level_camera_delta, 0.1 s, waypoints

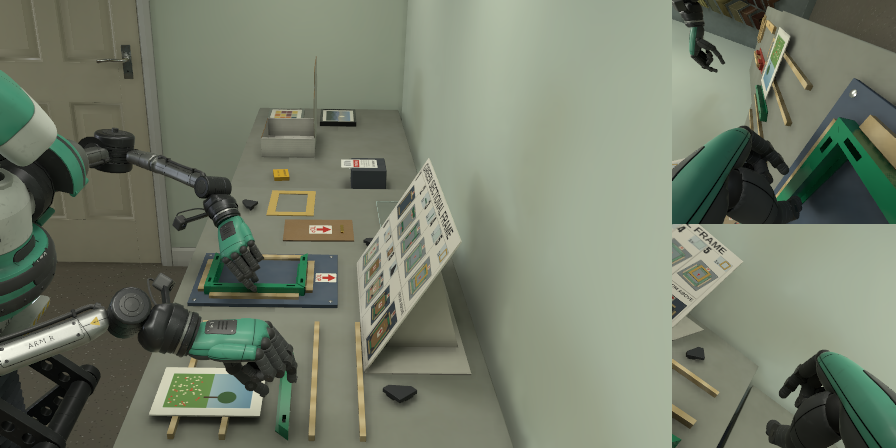R -74 594 791, 47 88 4, 88 -47 6, 15, tips 15 26 124, 15 69 126, 6 43 74, -10 41 65, -21 39 60. L -165 721 1301, 52 85 -5, -4 8 100, 15, tips 15 -26 124, 15 -69 126, 6 -43 74, -10 -40 66, -21 -39 59. Base. Camera 760, 1 41 91, 100 -2 0

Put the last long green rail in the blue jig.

R499500500501499501499t500500500i500500499m500500500r500500500l500500500 L500487500501501501501t500500500i500500499m499500500r500500500l500500500 B500500500
